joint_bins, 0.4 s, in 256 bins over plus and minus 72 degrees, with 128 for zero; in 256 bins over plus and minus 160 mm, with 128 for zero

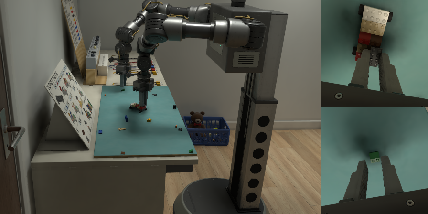R joints 95 32 -127 84 -56 8 -13, 568 -316 51, 0 0 -100, -39 -92 0, 22. L joints 94 -6 -120 88 -60 5 -40, 475 -8 53, 0 0 -100, -70 -72 0, 15. Torso joints 760. Base. Camera 610 1610 668, -13 -92 -36, -99 12 4

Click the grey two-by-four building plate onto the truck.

128 128 128 128 128 128 128 51 127 128 127 125 129 128 126 0 128 128 128 128
